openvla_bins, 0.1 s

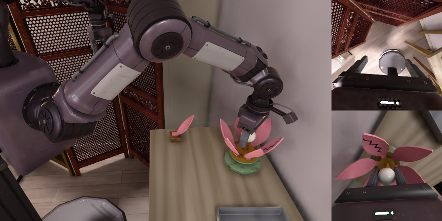R 258 93 691, -2 79 61, -69 43 -59, 41. L -279 -252 982, 3 82 57, 80 32 -51, 110. Base. Camera 577, -3 -82 -57

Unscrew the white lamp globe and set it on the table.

128 128 128 128 112 118 131 128 128 128 128 128 128 255 128 128 128
